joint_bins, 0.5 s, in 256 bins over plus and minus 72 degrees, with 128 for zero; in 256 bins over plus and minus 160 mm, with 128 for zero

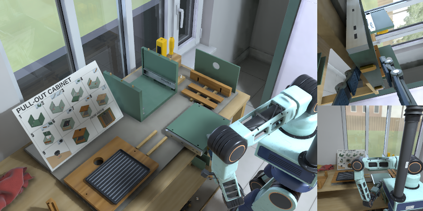R joints -73 89 3 109 112 -86 -72, 313 102 29, 78 -63 0, -1 0 100, 48. Torso joints 423. Base. Camera -112 958 1119, 47 -56 -68, -77 -64 0

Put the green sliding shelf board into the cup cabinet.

127 129 127 132 125 130 133 89 128 128 128 128
